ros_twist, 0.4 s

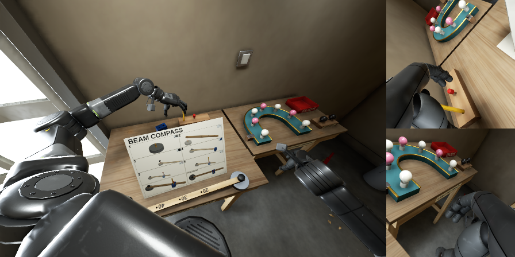R 468 -212 159, 26 12 -96, 87 -46 17, 50, tips 15 14 124, 24 79 125, 7 79 125, -10 40 66, -22 39 60. L 515 352 197, 20 7 -98, -60 79 -7, 88, tips 15 5 124, 24 -98 125, 6 -98 125, -10 -40 66, -21 -39 59. Base. Head 25 47. Camera 64 34 657, 62 29 -73, 42 -91 0

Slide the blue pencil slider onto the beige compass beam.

right_twist: {linear: {x: 0.000, y: 0.000, z: 0.000}, angular: {x: 0.00, y: 0.00, z: 0.00}}
right_gripper: {position: 0.049}
right_thumb: {thumb_x: 0.000, thumb_y: 0.000, thumb_z: 0.000}
right_index: {index_x: 0.000, index_y: 0.000, index_z: 0.000}
right_middle: {middle_x: 0.000, middle_y: 0.000, middle_z: 0.000}
right_ring: {ring_x: 0.000, ring_y: 0.000, ring_z: 0.000}
right_little: {little_x: 0.000, little_y: 0.000, little_z: 0.000}
left_twist: {linear: {x: -0.013, y: 0.184, z: -0.146}, angular: {x: -0.14, y: 0.27, z: 0.60}}
left_gripper: {position: 0.088}
left_thumb: {thumb_x: 0.000, thumb_y: 0.000, thumb_z: 0.000}
left_index: {index_x: 0.000, index_y: 0.000, index_z: 0.000}
left_middle: {middle_x: 0.000, middle_y: 0.000, middle_z: 0.000}
left_ring: {ring_x: 0.000, ring_y: 0.000, ring_z: 0.000}
left_little: {little_x: 0.000, little_y: 0.000, little_z: 0.000}
cmd_vel: {linear: {x: 0.000, y: 0.000}, angular: {z: 0.000}}
head: {pan: 0.00, tilt: 0.00}
